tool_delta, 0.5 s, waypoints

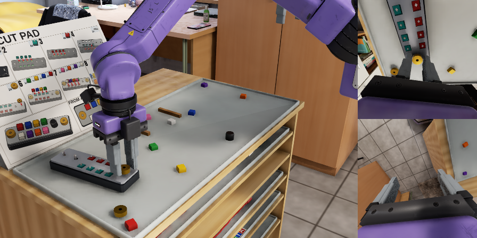R 370 242 1282, 0 100 0, -77 0 -63, 94. L -114 416 653, 0 100 0, 75 0 66, 28. Base. Camera 469, 0 43 90, 100 1 0

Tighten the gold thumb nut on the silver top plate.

R500500500 L500500501500501418472 B500500500
